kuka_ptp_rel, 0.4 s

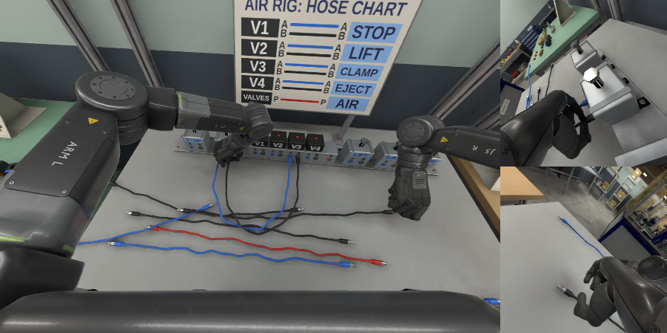R joints 95 70 -116 101 -76 101 26, 290 -421 918, 0 0 -100, -100 -5 0, 10, tips 17 30 106, 18 65 108, 6 44 74, -10 40 66, -21 39 59. L joints 90 5 -115 77 -96 97 -20, 470 71 890, -1 -6 -100, -4 -100 6, 0, tips 18 -38 106, 19 -54 107, 7 -45 62, -10 -42 56, -22 -41 51. Torso joints 346. Base. Head 0 54. Camera 69 -3 1427, 58 0 -82, 0 -100 0

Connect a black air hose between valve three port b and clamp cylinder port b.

R: PTP_REL {A1 -0.04, A2 -0.10, A3 -0.01, A4 -0.18, A5 0.03, A6 0.00, A7 -0.09}
R: GRIP(9.9)
L: PTP_REL {A1 -0.11, A2 -0.78, A3 0.08, A4 -2.65, A5 0.00, A6 -0.06, A7 -1.93}
